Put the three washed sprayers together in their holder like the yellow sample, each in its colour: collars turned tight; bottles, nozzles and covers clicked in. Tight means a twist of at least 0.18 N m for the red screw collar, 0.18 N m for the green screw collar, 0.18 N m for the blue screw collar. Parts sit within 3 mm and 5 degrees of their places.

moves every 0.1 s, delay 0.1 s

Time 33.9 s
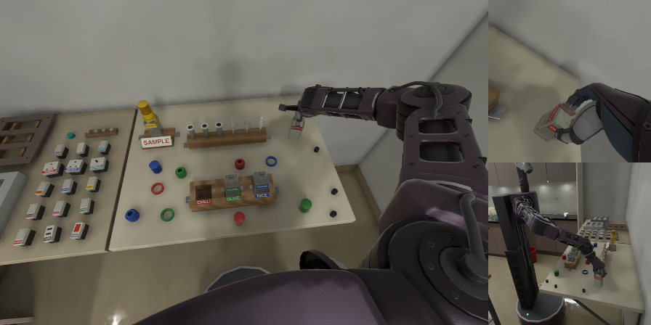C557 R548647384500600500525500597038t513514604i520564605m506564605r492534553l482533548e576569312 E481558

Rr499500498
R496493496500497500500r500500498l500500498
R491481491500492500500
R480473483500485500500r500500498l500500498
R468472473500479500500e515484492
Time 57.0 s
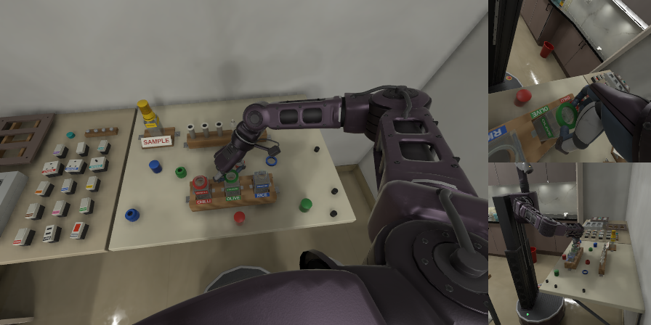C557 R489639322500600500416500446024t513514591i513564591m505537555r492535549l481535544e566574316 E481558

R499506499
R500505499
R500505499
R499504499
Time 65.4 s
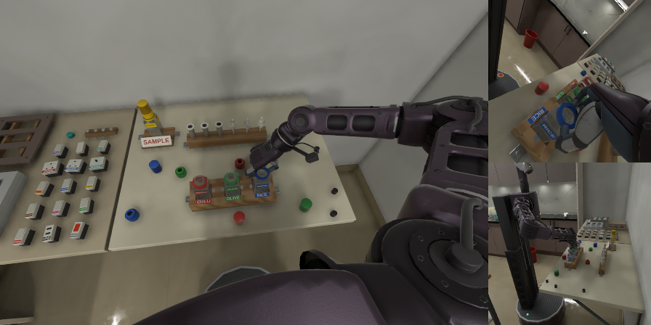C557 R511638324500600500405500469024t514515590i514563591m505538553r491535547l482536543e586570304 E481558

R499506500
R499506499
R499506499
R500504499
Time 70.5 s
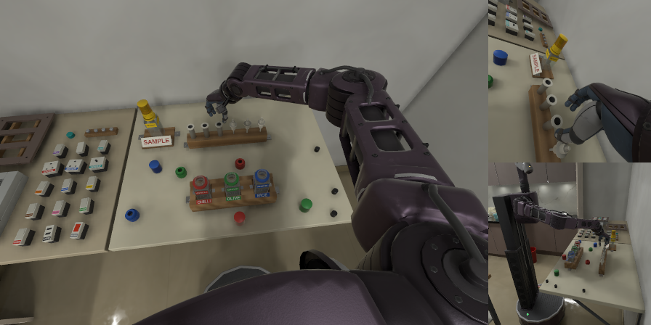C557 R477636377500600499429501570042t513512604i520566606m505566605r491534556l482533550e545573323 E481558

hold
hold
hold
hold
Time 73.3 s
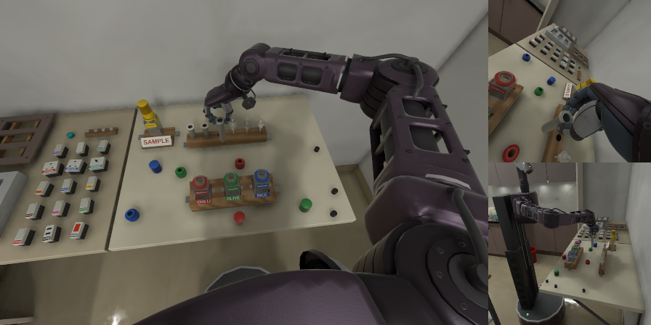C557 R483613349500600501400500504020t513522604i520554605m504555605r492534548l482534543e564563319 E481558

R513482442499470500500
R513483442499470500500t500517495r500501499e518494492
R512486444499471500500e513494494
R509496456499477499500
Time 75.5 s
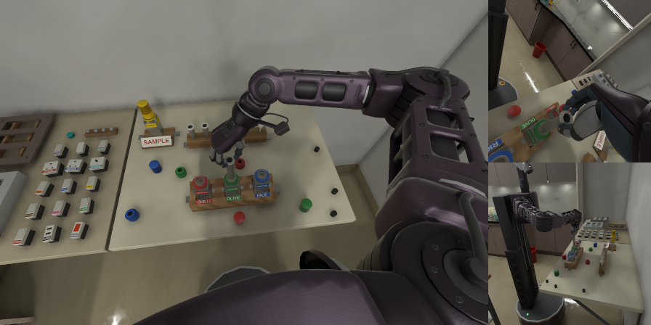C557 R490615321500600500412500453020t512522604i520554605m504555605r492535547l482535543e572565315 E481558

R499514498
R499530498
R499538499
R500537499
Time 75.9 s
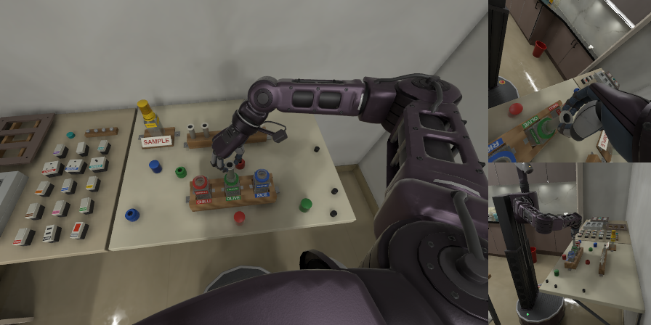C557 R489622321500600500412500453020t512522604i520554605m504555605r492535547l482535543e571568315 E481558

R500531499e497511499
R499523499
R499512499
hold
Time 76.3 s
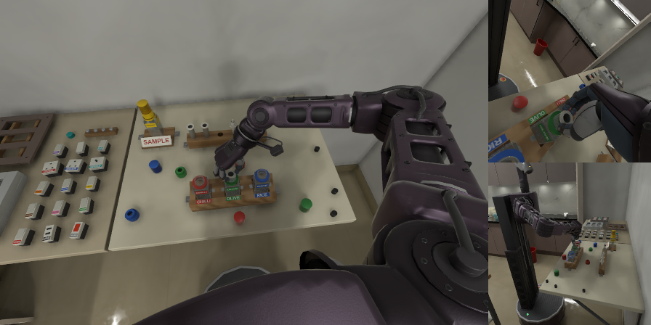C557 R489633321500600500412500453020t512522604i520554605m504555605r492535547l482535543e570573315 E481558

hold
hold
R499499499500499500500t501509498i499496499m501496499
Rt500501500i500499500m500499500
Rt500498500i500502500m500502500
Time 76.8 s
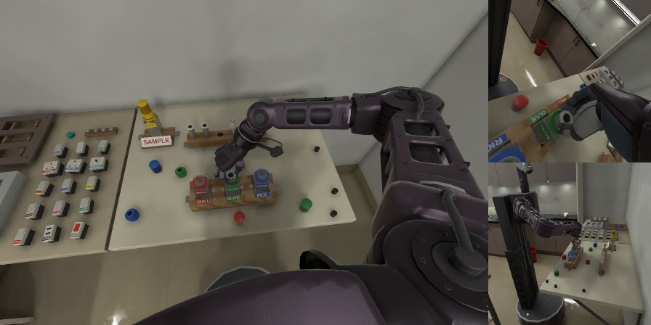C557 R489634321500600500412500452021t512521604i520554605m505555605r492535547l482535543e570573315 E481558

Rt500496500i500504500m499504500
R500500499t500493500i500510500m500509500r500500501l500500501
Rt500493500i500509500r500499504l501498502
Rt500496500m501505500r500499503l500498504
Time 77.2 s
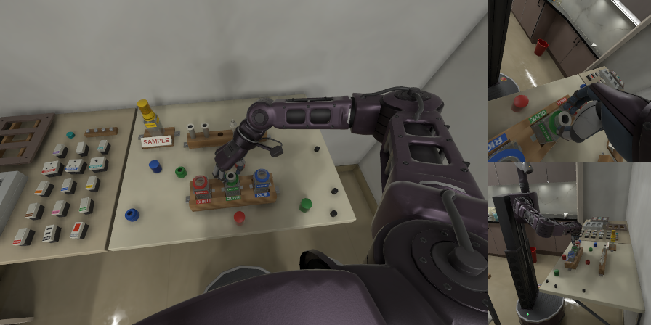C557 R489634321500600500412499452033t512516605i520561605m504562605r492535548l482535543e570573315 E481558

Rr500499505l500499503
R497493502500503500500t500499500i500502500m501502500l500500502
R493481508500508500500m500502500r500500504l500501503
R484479519500515500500r500500502
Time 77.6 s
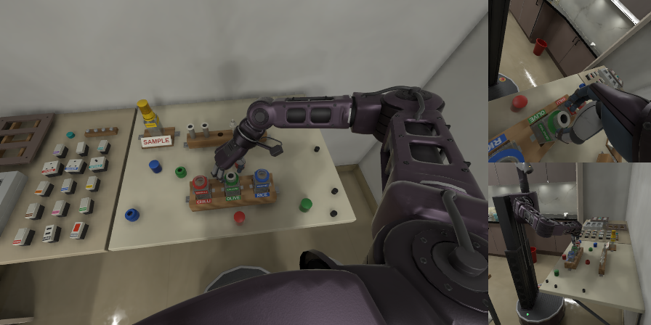C557 R488631322499600500410499456040t512513604i520565605m505566605r492534554l482533547e570572315 E481558

R474488533500520500500r500500502l500500502
R467498544500524500500
R464502548501525500500l500499501e466500513
R463504549501526500500e464499512
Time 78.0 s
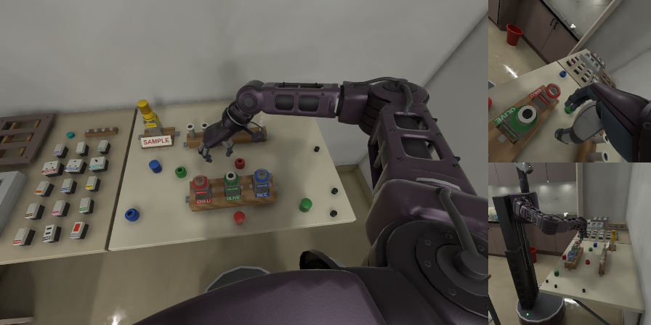C557 R479628336500600499402500481041t512513604i520566605m505567605r492534555l482533549e563572318 E481558

R463504549501526500500e460500511
R464504548501526500500e457501509
R464503549501526500500e453501507
R464505548501526500500e448502504
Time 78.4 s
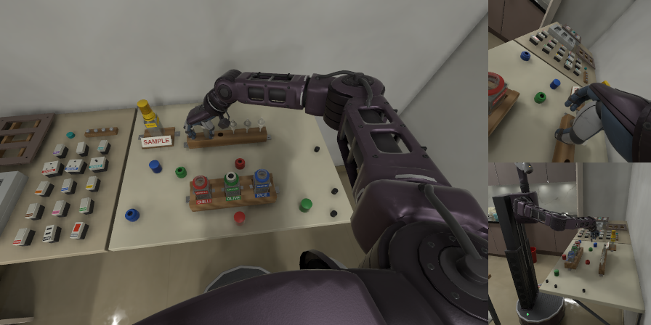C557 R465630356500600499401500517041t512513604i520566605m505567605r492534556l482533550e548572323 E481558

R464508547501526500500e443504499
R471515538501522500500
R482525523501516500500
R492526510501510500500
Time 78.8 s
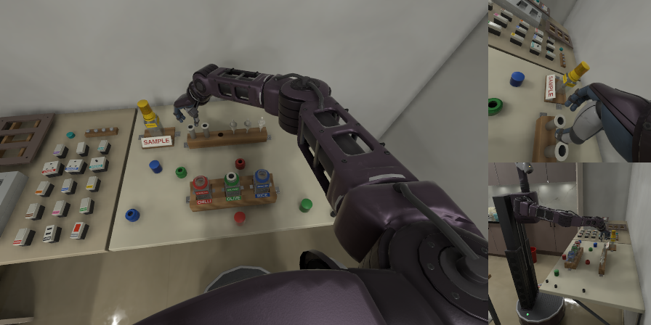C557 R453635373500600499412500547041t512513604i520566605m505567605r492534556l482533550e526574323 E481558

hold
hold
R500501499
hold
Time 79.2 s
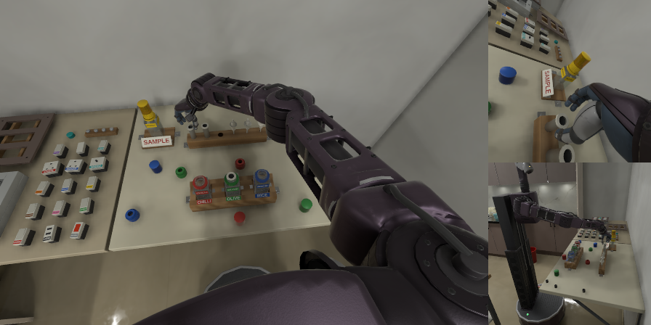C557 R452640375499600499415500553041t512513604i520566605m505567605r492534556l482533550e520577321 E481558

hold
R499504499t501505500i500495500m500495500
R500508499
R500507499t500505500i500495500m500495500
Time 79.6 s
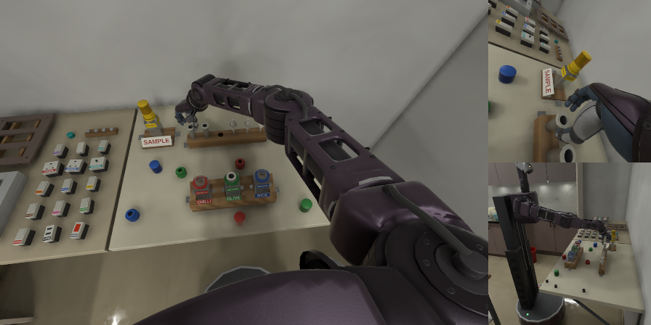C557 R452641375500600499415500553037t512514605i520564605m505564605r492534556l482533550e519578321 E481558

R499503499t500504500i500495500m500495500
Rt500504500i500495500m500495500
R499500498501499500500t500504500i500495500m500495500
Rt500504500i500495500m500495500
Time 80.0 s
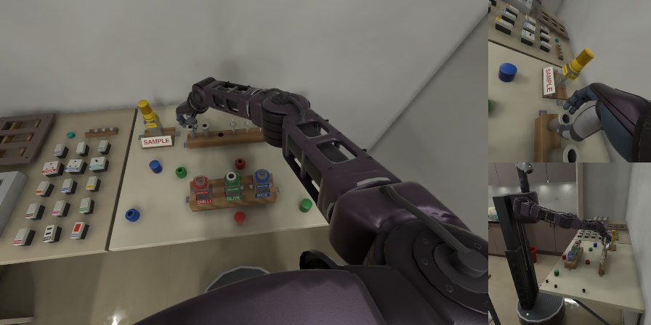C557 R452643375500600500415500553026t513520605i520557605m505558605r492534556l482533550e518579320 E481558

R500500499500500499500t500505500i500495500m500494500
Rt500500499i500495500m500500499
Rt500505499i499499500m500498499
Rt501513497i499497499m500495498r500500498l501500499
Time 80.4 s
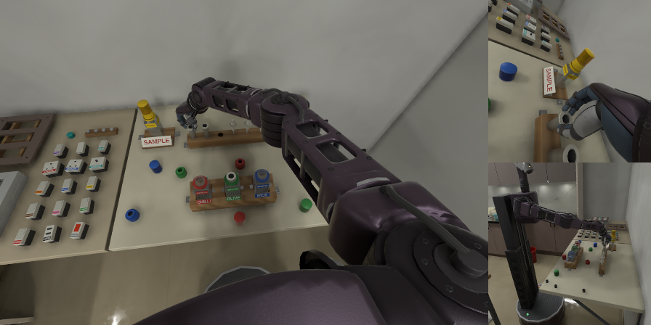C557 R452643375500600500415500552023t513519605i521553606m505556606r492534556l482533550e518579320 E481558

R500499498t502519495i498494498m500491497l501500498
Rt502519494i499492497m500490496r500500497
Rt501519494i499491497m500489496l501500498
Rt501518495r500500498l501500498
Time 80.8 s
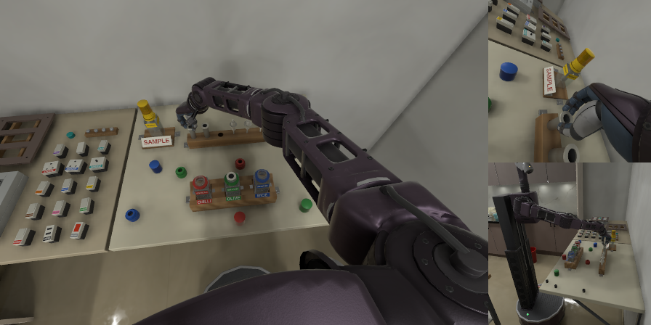C557 R452643375500600500415500552019t513523604i520553605m505556605r492534553l483533548e518579320 E481558

Rr500500498
Rr500500498l500500498
hold
Rt500515495i498494498m499490496r500500498l500500498
Rt500512497i499496499m499491497r499500498
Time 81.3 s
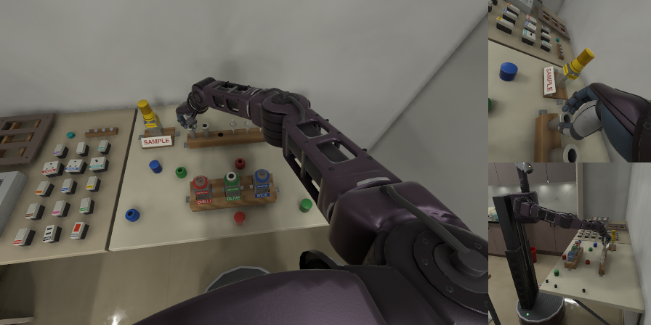C557 R452643375500600500415500552019t513523604i520552605m506556606r492534551l483533545e518579320 E481558

Rr499500498l500501499
Rr500501498l500501499
hold
R499490498500498500500
R499475498500495500500
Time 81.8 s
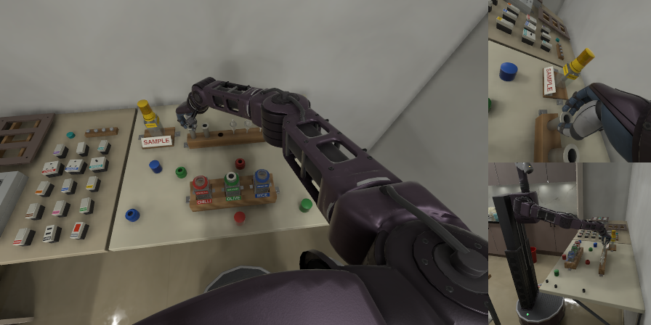C557 R452643375500600500415500552020t513522605i520553605m505556606r492534548l482534544e518579320 E481558

R500459498500488500500
R501448497500479500500r499501499l500501499
R503450485500473501500t500514496i499495498e515478508
R508462466500471501500t500516495i499494498m500491496e532483507
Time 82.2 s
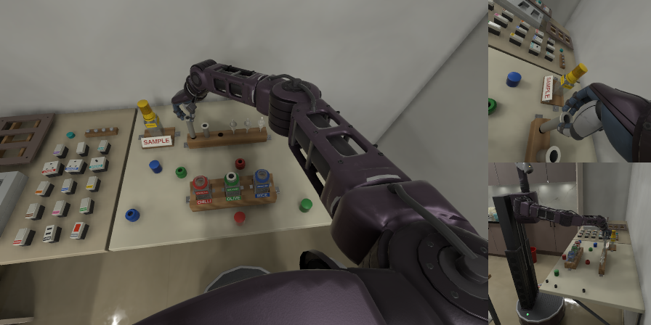C557 R452626374500600500406500533020t513522605i520553605m505556606r492535547l482534543e523571323 E481558

R514475450500471500500t501518495m500490496r500501500l500501500
R517480443500470500500t501518494i498493498m500489496
R516481441500469500500
R515482442499470499500
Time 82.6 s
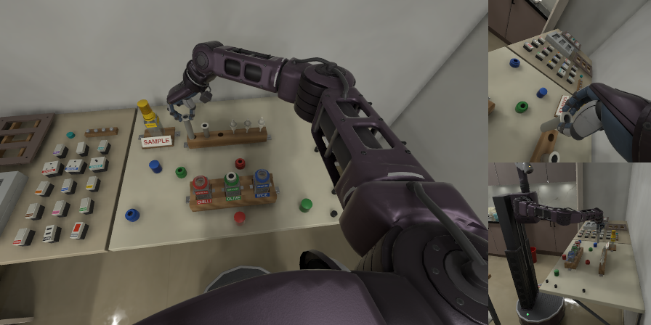C557 R456616358500600501400500498019t513523604i520552605m505556606r492536547l482535543e536568325 E481558

R515482442499470499500e521495499
R515482442499470500500e518494499
R515483443499471500500e514494499
R515485445499472500500e510496499
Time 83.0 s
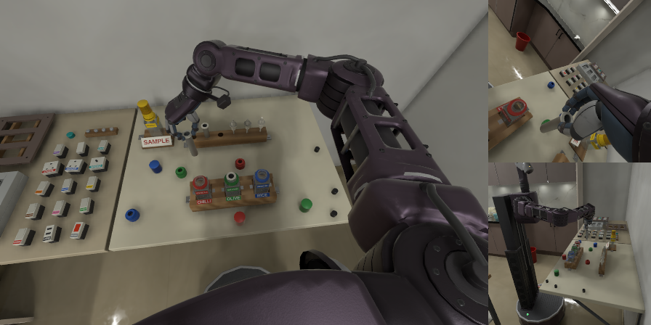C557 R463608333499600501411500453019t513523604i520552605m505556606r492536547l482535543e546565324 E481558

R511496457499478499500e506501499
R505513475499487499500e500508499
R501520490499494499500
Rt499511497i500496498m500491496r500500499
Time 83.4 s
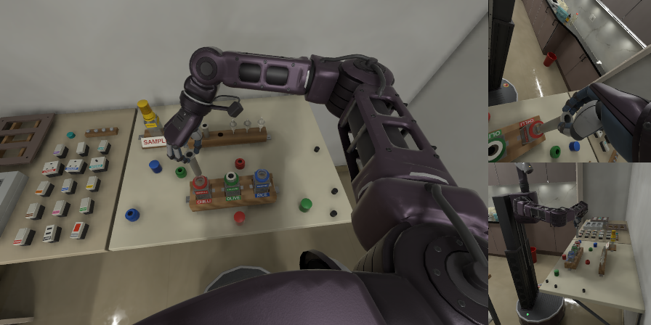C557 R467607319500600501426500433019t513523604i520552605m505556606r492536547l482535543e547566324 E481558

R499504499
Ri499496499
Rt500513497
hold
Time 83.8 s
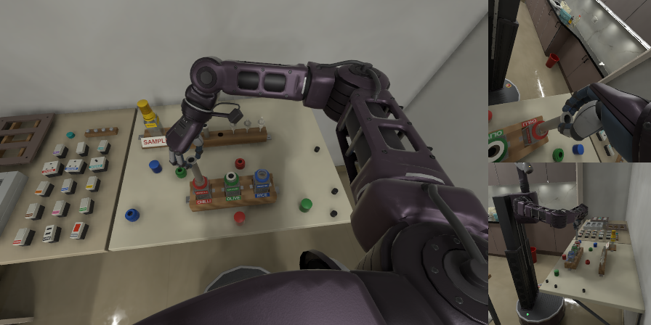C557 R467611318500600500427500432019t512522604i520552604m504556605r492536547l482535543e547568324 E481558

R498500500
R497502501
R497504501
R498505499
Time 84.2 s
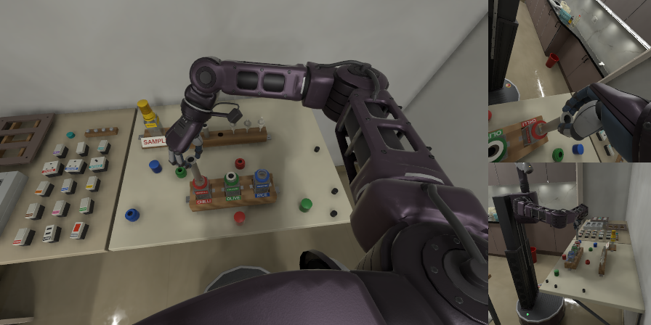C557 R467611319500600500427500432020t512522604i520552605m504556605r492536547l482535543e546568324 E481558

R499505499
R500506499
R500499499t501515496i500495499
hold
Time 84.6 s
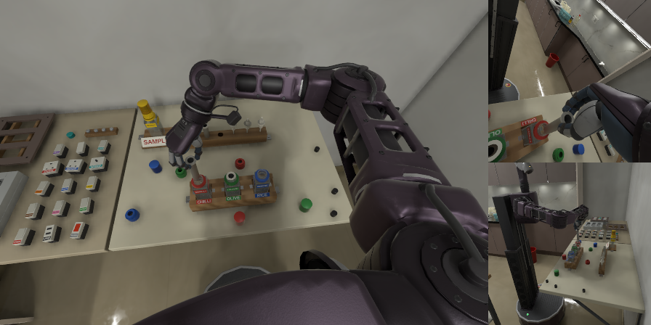C557 R467613319500600500427500432014t512526604i519550604m504554604r492536547l482535543e546569324 E481558

Rt500510497i500496499m500492498
Rm500491497
hold
Rt499510497m500491497
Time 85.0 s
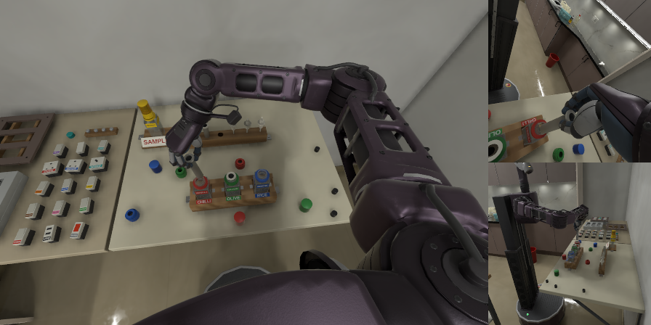C557 R467612319500600500427500432011t513527604i520548604m504553605r492536547l482535543e546569324 E481558

hold
Rt499511497i499497499m500490497
R498500498t500512496
R497501497t500513496i499497499m500490496
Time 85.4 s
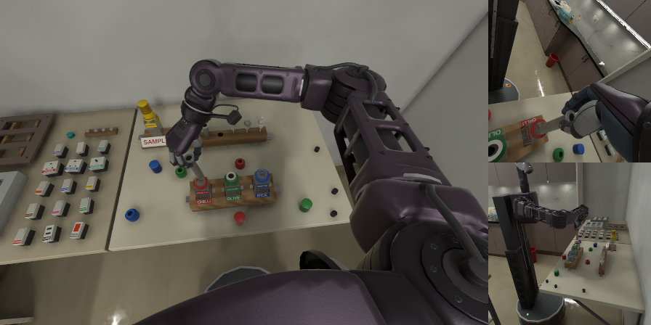C557 R467612319500600500427500432011t513527604i519547604m504553605r492536547l482535543e546569324 E481558

R496502496
R497503496m500490496
R498504497t500514496i500497499
R499505498i500496499m500489496
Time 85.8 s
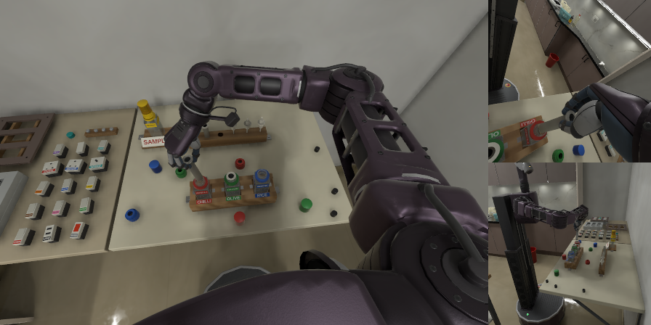C557 R466613318500600500427500432010t513527604i519547604m504553605r492536547l482535543e545569324 E481558

R499506499t500514495m500489495
R499506499
R499506499
R499499499
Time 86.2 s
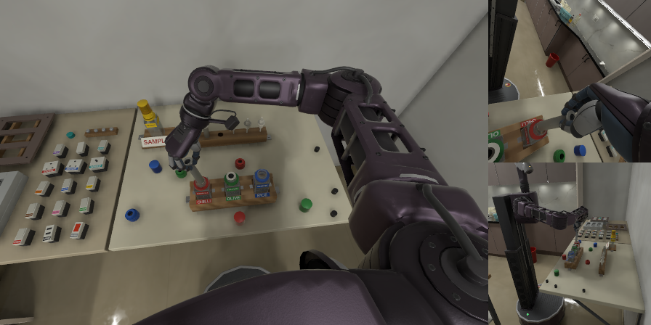C557 R465615318500600500427500432009t513528604i520545604m505553606r492536547l482535543e545570324 E481558

hold
hold
hold
Rt499512496i499499499m500488495
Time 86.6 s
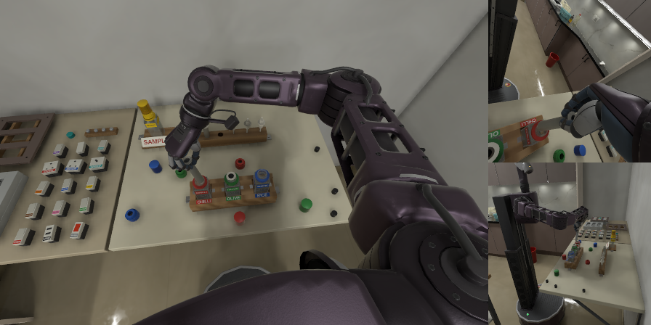C557 R465615318500600500427500432006t513529603i519543603m505553605r492536547l482535543e545570323 E481558

hold
Rt498509497i500501500
R500499498t501502500i501502502m500499501
R500498499t502502500i500500501m500501502
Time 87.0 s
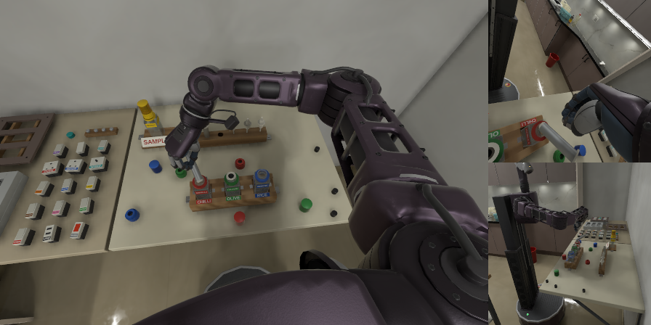C557 R465615318500600500427500432000t512536601i518544603m505543601r492536547l482535543e545570324 E481558

R499498501t500497503i501501502m501501503r500498509l501497507
Ri501499501m501499502
R499500500t500499502i501498501m500498501
Rt500503500i500496500m500497500
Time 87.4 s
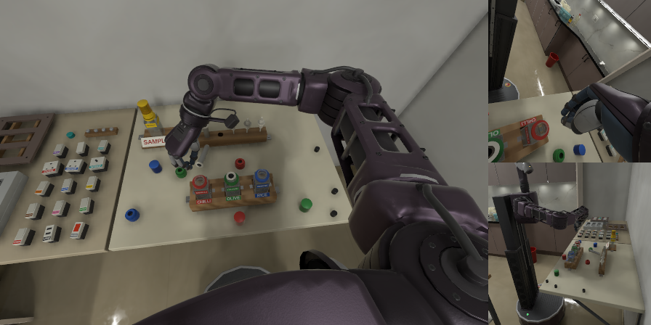C557 R465615319500600500427500432000t512533604i520545605m506544605r492534554l482532549e545570324 E481558

Rt500502500i500499500m500499500
Rt501508497i499496498m500496498r500500499l500501499
Rt502515494i498493497m499493496r500500497l500500498
Rt502517493i498492497m499491496
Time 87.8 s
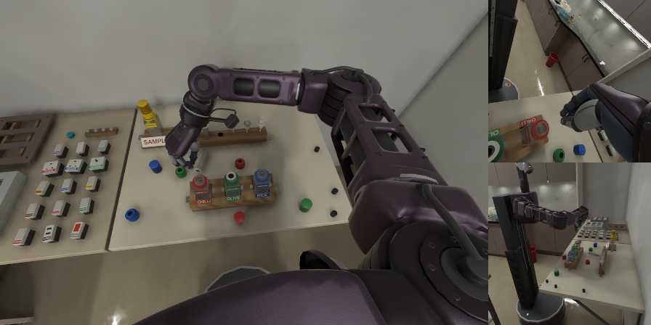C557 R465615319500600500427500432000t513535604i520543605m506543605r492534555l482533549e545570324 E481558

Rt501507498i499497499m499496499l501500498
R499499499t500501500i499499500m500499500r500500498l501501498
R499497499r500500498
R499495498t500503499m500498499r500500498l500501499
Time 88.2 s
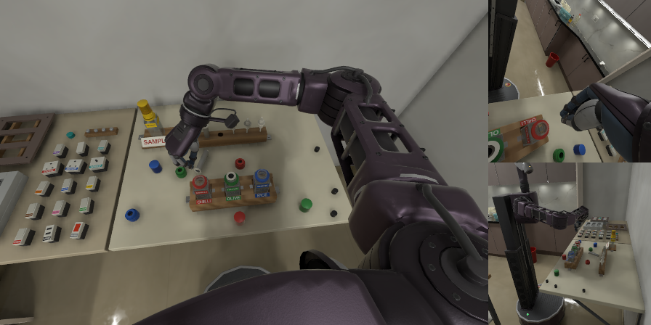C557 R465615319500600500427500432000t513536604i520543605m505542605r492534552l483533547e545570324 E481558

R499494498i500497499r500501499
R500494499
R500495499
Ri499498499
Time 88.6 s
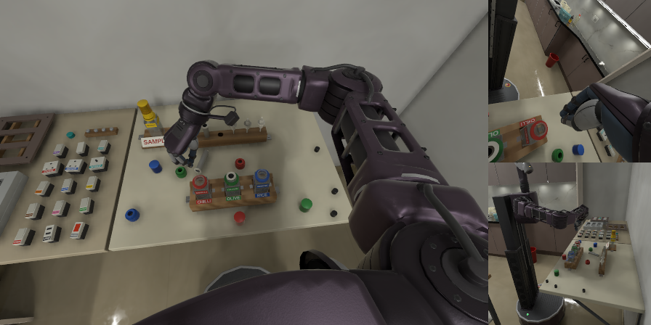C557 R465612319500600500427500432000t513536604i520542605m505542605r492535551l482534546e545569324 E481558

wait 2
Rt500502499i500501500
Rt500492502i501511503m499494494
Rt500479503i499527503m498490479r500500501l500500501
Rt498463501i495539500m500492466r500500502
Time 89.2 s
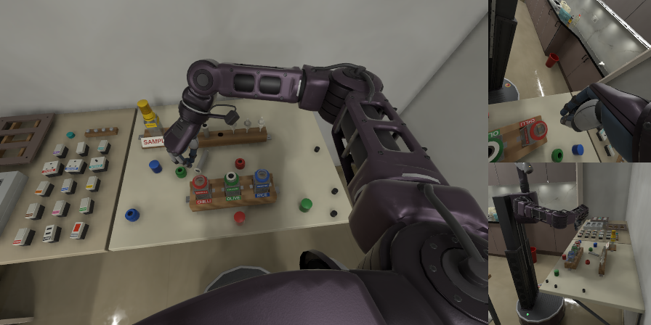C557 R465612319500600500427500432000t513532605i521549607m505539602r492535551l482534546e545569324 E481558

Rt500466499i493534496m500501465r500500503l500500502
Rt500473496m501505479l500500502
Rt501485497i497511497
Rm501501498r500500501l500500501
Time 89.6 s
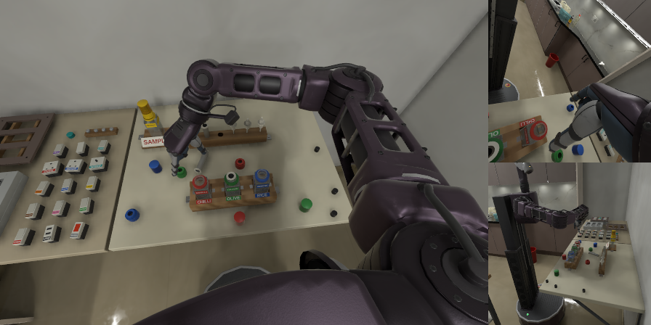C557 R465612319500600500427500432057t513493604i514587605m505536563r492535554l482534548e545569324 E481558

Rt500497499i499502499
Rr500499501
R498500504500504500500t500512501i499488501r500499501l500499501
R495500513500511500500t500516501i500488501
